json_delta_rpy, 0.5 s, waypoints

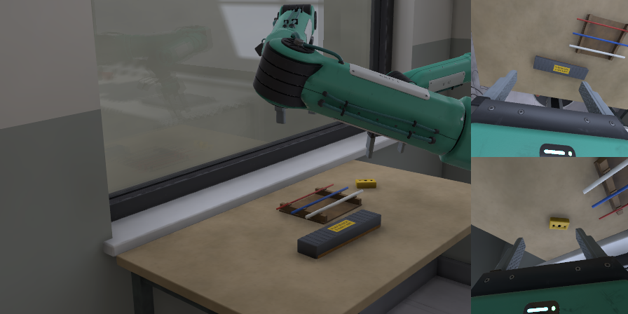R 579 -233 133, 28 -24 -93, 53 84 -6, 89. L 579 180 316, 0 0 -100, 0 -100 0, 110. Base. Camera -266 1308 626, 65 -70 -28, -74 -67 -3

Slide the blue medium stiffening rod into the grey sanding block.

{"right": {"position": {"x": 61.1, "y": -14.7, "z": -68.3}, "rotation": {"roll": -3.1, "pitch": -11.3, "yaw": -15.5}, "grip": 0.78}}
